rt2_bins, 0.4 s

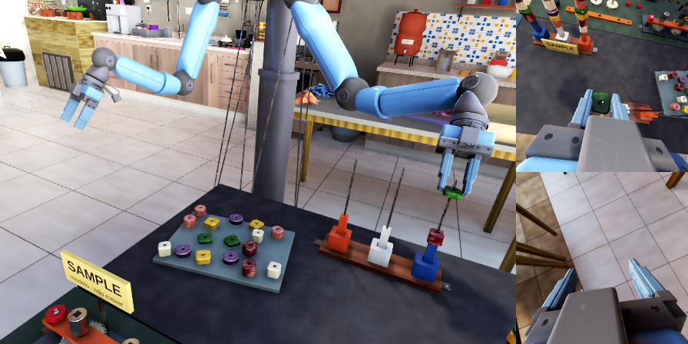R 651 -216 188, 58 0 -82, 0 -100 -1, 94. L 315 809 245, 62 17 -76, 25 -97 0, 34. Base. Camera 1034 890 536, -69 -58 -43, -66 75 6

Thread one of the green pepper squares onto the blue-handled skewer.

0 128 128 128 128 128 128 0 128 128 76 128 128 128 170 128 128 128
